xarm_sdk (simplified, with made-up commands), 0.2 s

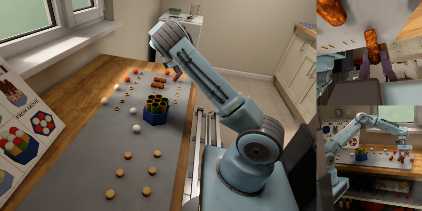R 363 -444 71, -61 -2 -79, 2 -100 1, 22. Base. Camera 291 450 495, 15 -80 -59, -97 -24 8
arm.set_servo_cartesian([362.7, -443.7, 70.7, 179.1, 37.8, 0.8])
arm.set_gripper_position(265)
base.move(0.0, 0.0, 0.0)

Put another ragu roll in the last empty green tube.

arm.set_servo_cartesian([369.3, -440.9, 81.0, 179.3, 45.6, 0.9])
arm.set_gripper_position(262)
base.move(0.0, -0.2, 0.0)
